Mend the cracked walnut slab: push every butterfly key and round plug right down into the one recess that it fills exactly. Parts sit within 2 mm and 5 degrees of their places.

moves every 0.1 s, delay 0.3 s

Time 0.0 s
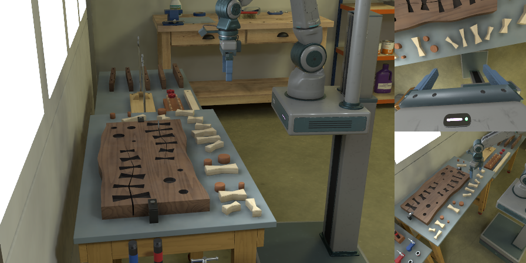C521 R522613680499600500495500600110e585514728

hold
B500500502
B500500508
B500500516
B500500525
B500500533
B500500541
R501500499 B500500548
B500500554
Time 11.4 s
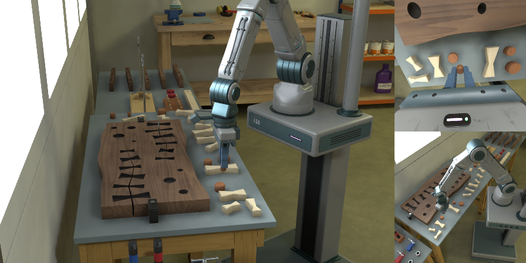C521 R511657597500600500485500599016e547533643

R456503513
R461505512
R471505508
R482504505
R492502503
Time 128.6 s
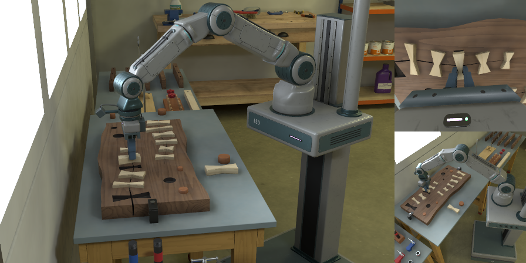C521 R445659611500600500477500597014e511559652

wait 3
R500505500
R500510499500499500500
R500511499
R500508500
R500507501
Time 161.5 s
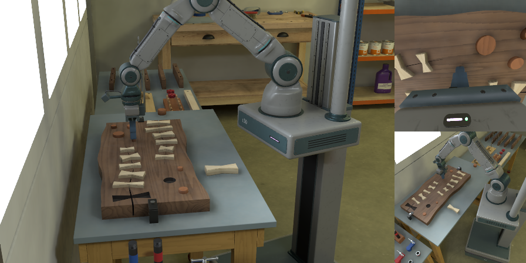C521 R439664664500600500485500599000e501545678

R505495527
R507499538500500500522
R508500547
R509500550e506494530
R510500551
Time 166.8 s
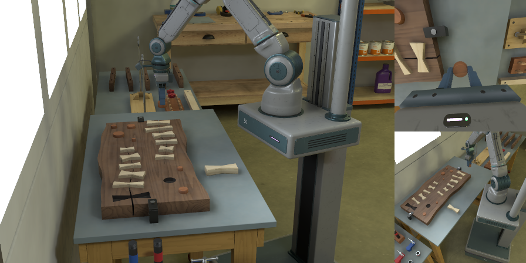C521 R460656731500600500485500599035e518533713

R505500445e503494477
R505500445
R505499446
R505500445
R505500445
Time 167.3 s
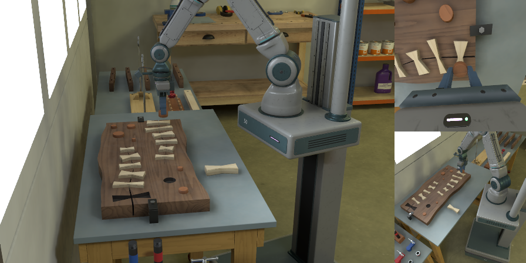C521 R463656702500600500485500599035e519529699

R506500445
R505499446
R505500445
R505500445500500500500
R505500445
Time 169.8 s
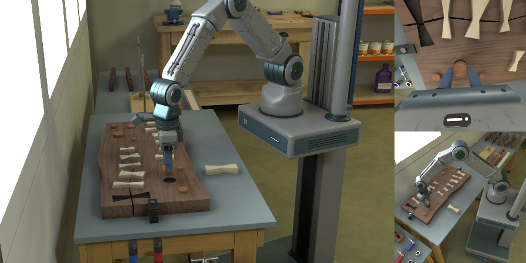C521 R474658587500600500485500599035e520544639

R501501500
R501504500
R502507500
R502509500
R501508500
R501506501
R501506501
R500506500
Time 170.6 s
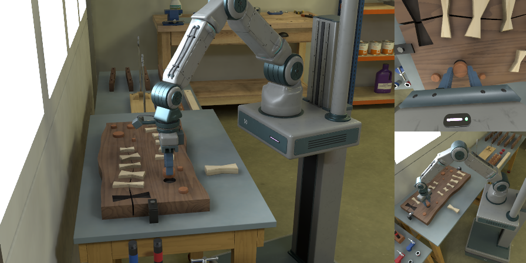C521 R475661587500600500485500599035e519546638

R500507500
R500507500
R500507501
R500508501500500500510
R500508501
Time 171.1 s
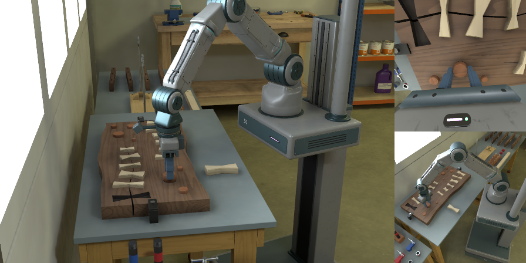C521 R475664587500600500485500599035e518547637

hold
R500500500
R500497500
R500490500e500495505
R500484500
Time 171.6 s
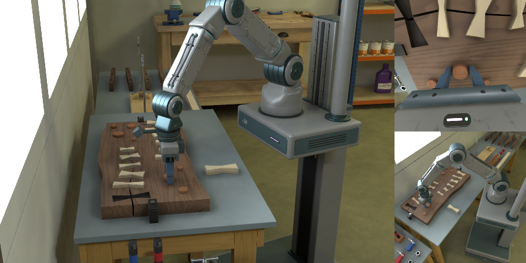C521 R475667587500600500485500599045e517548636

R500486501
hold
hold
R500501500500500500470
hold
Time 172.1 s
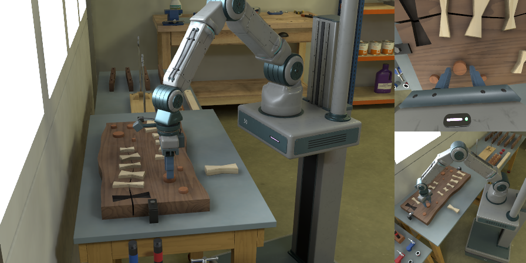C521 R475662588499600500485500599045e518546638

hold
hold
hold
R501504500
R500508500
R500510500
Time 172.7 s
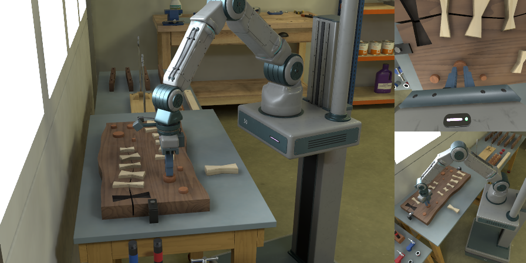C521 R475662587499600500485500599015e518546638

R500512500
R500516500
R500519500
R500517500
hold
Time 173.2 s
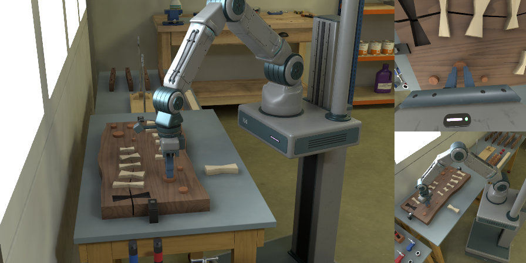C521 R476665587499600499485501599015e517547637

hold
R500506500
R500498500
R500494500
R501491501500500500504
R505491504
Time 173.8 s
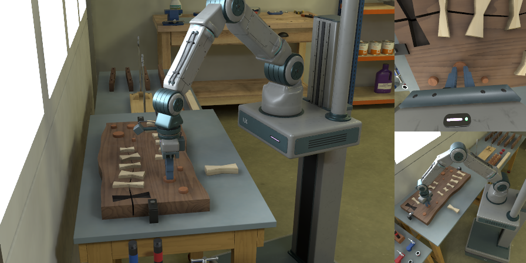C521 R475665587500600500485500599015e517547637

R511493510500500500510
R523495519
R533497528500500500509
R540499533
R543500536
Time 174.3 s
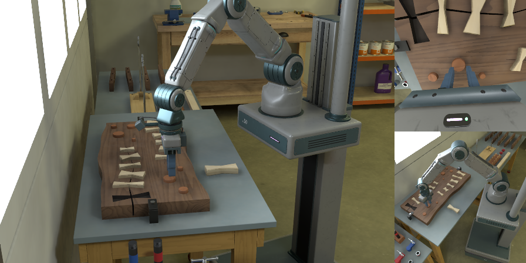C521 R479662590500600500485500599028e521542640

R544501537
R544502537
R542504535
R538507531
R528507523
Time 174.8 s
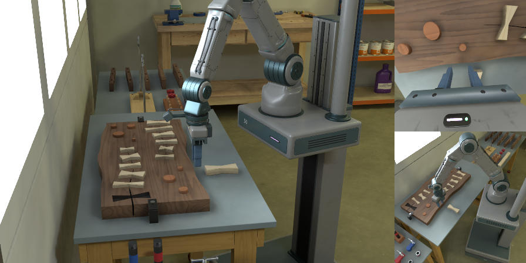C521 R500662608499600499485500599037e532530648

R517506514
R507503506
R502501502
R500500501500499500500
hold
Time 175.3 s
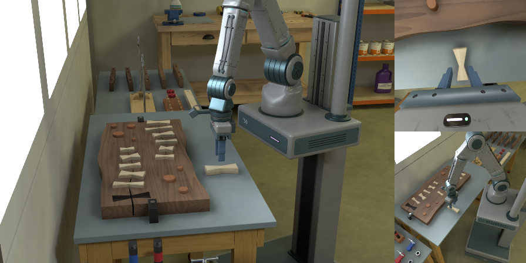C521 R515665621499600500485500599037e537526651

hold
hold
hold
R501511499
R501521499501501499500
R500523499
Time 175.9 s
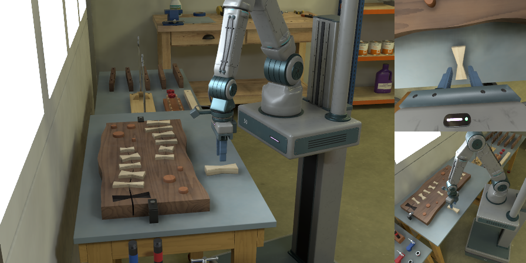C521 R515665621499600500484500599037e537526651

R499517500
R500510501
R500505500
R500502500
hold
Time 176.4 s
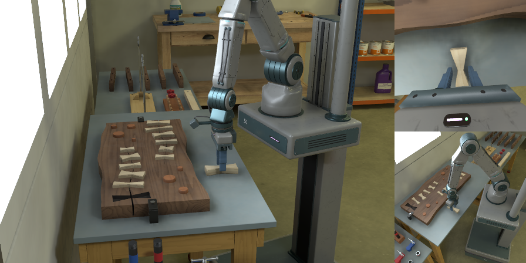C521 R516674621500600501485500599037e532532644

hold
R500500500500500500463
hold
hold
hold
R500499500
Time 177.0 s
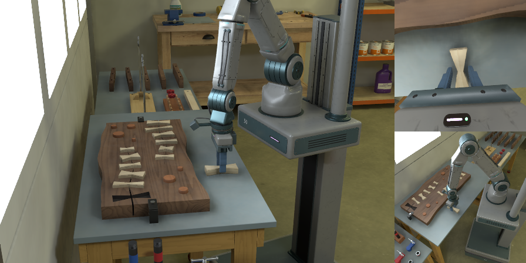C521 R516674621500600501485500599019e532533643

R500495500
R499490500
R496480496
R490472491
R480469483500499500500
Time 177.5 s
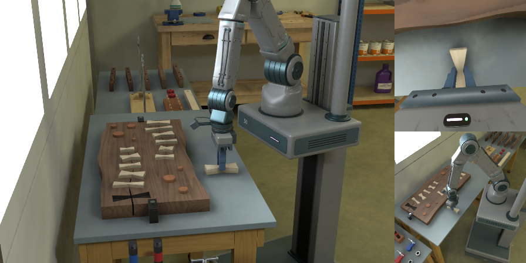C521 R515672620500600501485500599018e533531645

R472472475
R466480469500499500500
R463489467500499500500e483511494
R462496467
R461499467499499500500
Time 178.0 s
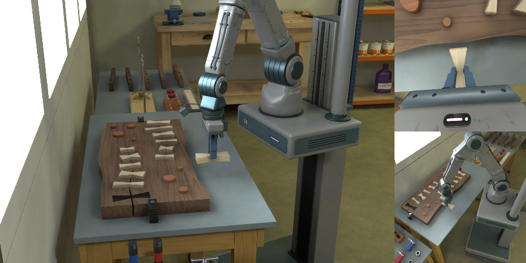C521 R504658610500600501483500599018e535528650

R463500467
R463500467500499501500
R462501466500499501500
R462501466
R462500467499499500500
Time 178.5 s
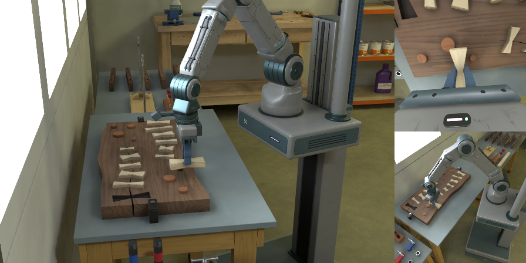C521 R484657593501600501482500598018e524538643

R463500467499498501500
R463500466
R463501466500499501500
R464503468
R467505471
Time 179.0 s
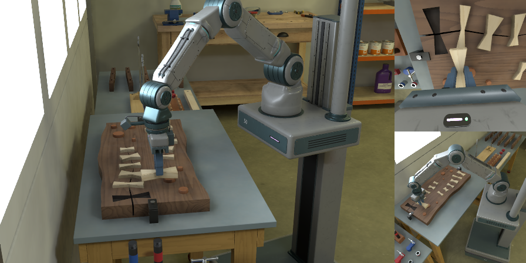C521 R465657575500600500480500598018e514555633

R476505479499499501500
R485503487
R493500494
hold
hold
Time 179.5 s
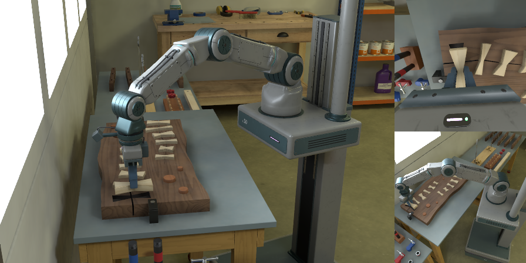C521 R450659563500600500478500598018e507576625

R500500500
hold
hold
hold
R500505501
R500510501
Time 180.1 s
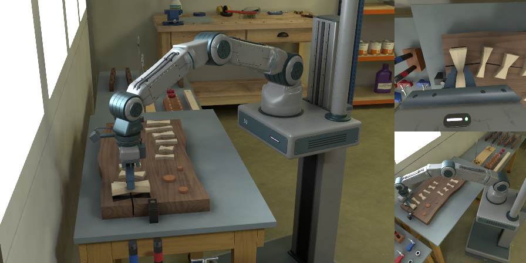C521 R450660562499600500478500598018e507577625

R500511501
R500508500
R500507500
R500508500
R501508500
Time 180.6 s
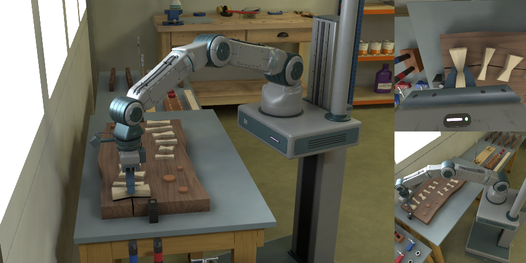C521 R450664562500600500478500598018e507579624

R500511500
R500511500
R500512501
R501513501
R501514501
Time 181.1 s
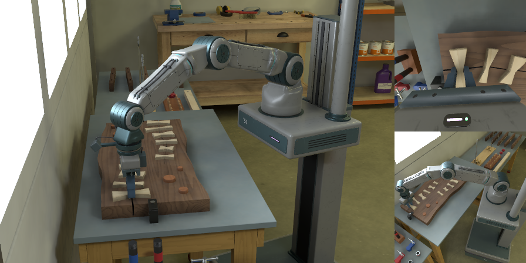C521 R450667562499600500478500598018e506580624

hold
hold
hold
R501507501
R500502500501499499513
R500500500
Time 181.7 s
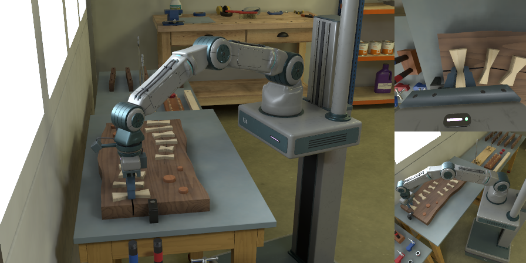C521 R450667562498600499478501598018e506580624

hold
hold
R500499500
R500495500
R500489501500501500508
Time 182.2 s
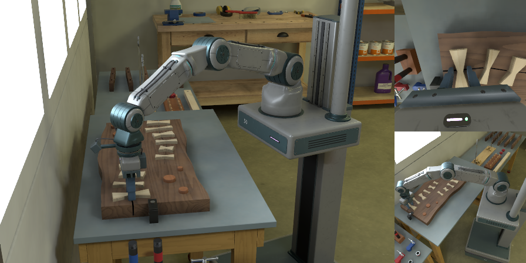C521 R450667562499600500477500597031e506581624

R501480501
R503471503500500500515
R508459507
R513452514500500499515
R519452520
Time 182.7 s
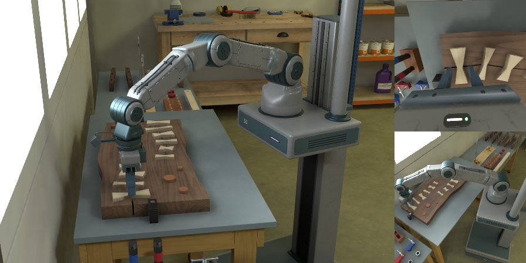C521 R450659562499600500478500598055e507575625

R523459525
R526469527
R526478527
R525489525
R522496522e513476519
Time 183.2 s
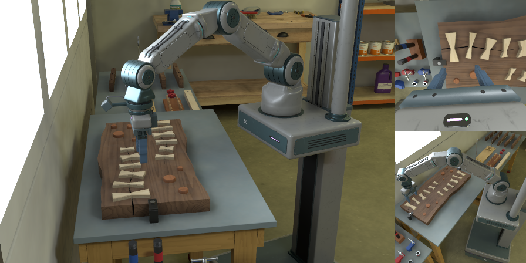C521 R461637573500600499478500598070e516550635

R517499517
R510499511
R505500505
hold
hold
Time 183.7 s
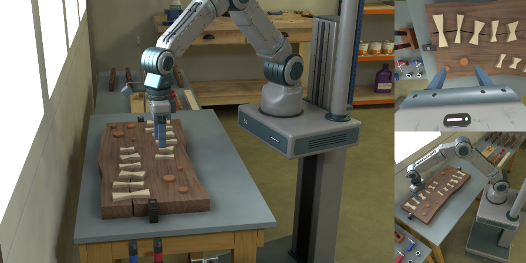C521 R471634583500600500478500598070e523539644

hold
hold
hold
hold
hold
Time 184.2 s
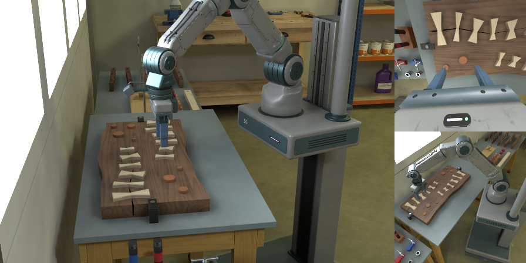C521 R471634583500600500478500598070e523538644

hold
hold
hold
hold
hold
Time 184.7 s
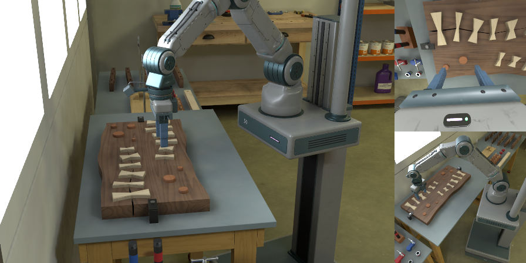C521 R471634583500600500478500598070e523538644

done
